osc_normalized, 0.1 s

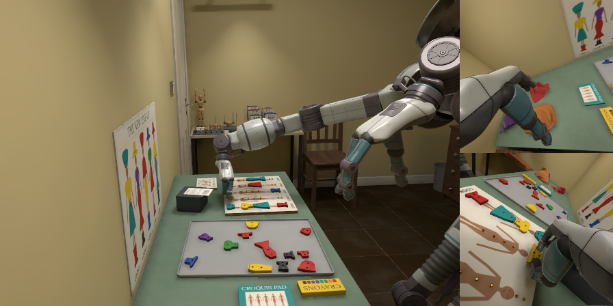R 785 -429 29, 0 3 -100, -1 100 3, 8, tips 25 38 133, 27 78 135, 9 56 79. L 498 416 403, 2 1 -100, -94 -35 -3, 119, tips 22 14 152, 30 -130 154, 6 -130 154. Base. Camera 783 1053 645, -1 -96 -26, -100 1 -2

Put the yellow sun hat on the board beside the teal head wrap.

[-0.001, 0.000, -0.010, 0.002, 0.000, 0.008, 1.00, 0.000, 0.000, 0.000, 0.000, 0.000, 0.000, 0.000, 0.000, 0.000, 0.000, 0.000, 0.000, 0.000, 0.000, 0.000, -1.00, 0.000, 0.000, 0.000, 0.000, 0.000, 0.000, 0.000, 0.000, 0.000, 0.000, 0.000, 0.000]
